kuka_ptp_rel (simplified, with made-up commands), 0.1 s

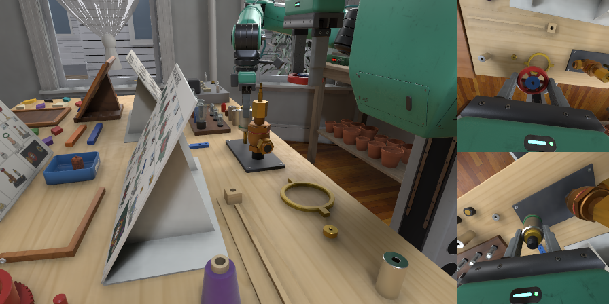R joints 108 59 -113 134 -87 78 85, 388 -243 113, -1 0 -100, 22 98 0, 40. L joints 114 39 -91 126 115 -91 87, 382 117 272, -1 0 -100, 0 -100 0, 59. Torso joints 527. Base. Camera 607 578 344, -18 -90 -40, -98 20 0

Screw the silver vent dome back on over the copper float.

R: PTP_REL {A1 -0.41, A2 0.08, A3 0.43, A4 -0.08, A5 0.01, A6 0.20, A7 13.16}
R: GRIP(30.4)
L: GRIP(48.9)
